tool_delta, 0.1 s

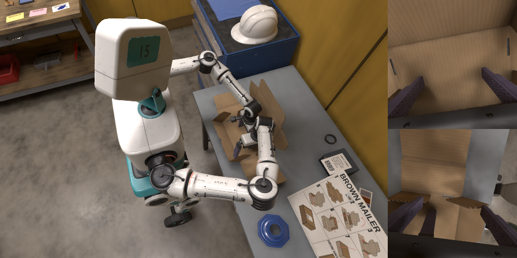R 207 1055 453, -8 100 -3, -96 -9 -27, 127. L 216 1133 585, 1 100 0, -27 0 96, 127. Base. Camera 1928, -5 87 49, 100 6 0

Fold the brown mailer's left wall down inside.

R500487505496499500482 L501502514500501500501 B500500500
